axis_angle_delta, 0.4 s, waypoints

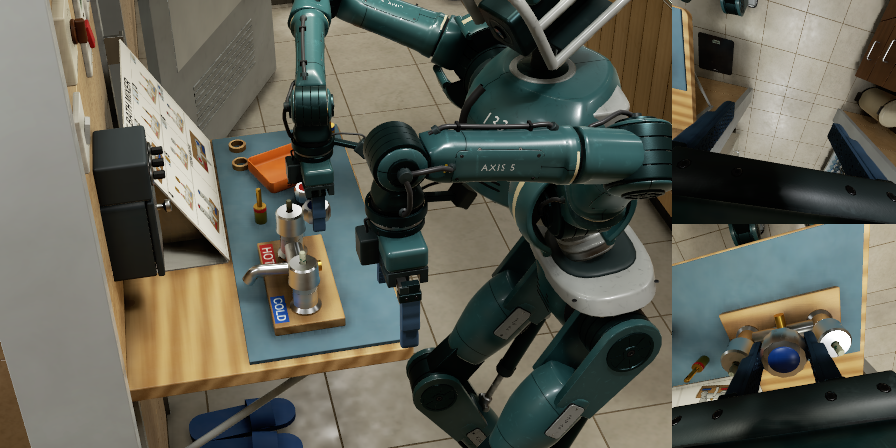R 389 -51 165, 1 1 -100, 1 100 1, 46. L 372 466 395, 0 0 -100, 0 100 0, 110. Base. Camera 601 1456 1263, -13 -80 -59, -98 19 -4

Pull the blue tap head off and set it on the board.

right position: -5.5 -10.0 -8.8; rotation: -0.57 0.81 -0.10 0.5; gripper: 3.6
left position: 0.0 0.0 0.0
base: 0.0 0.0 0.0
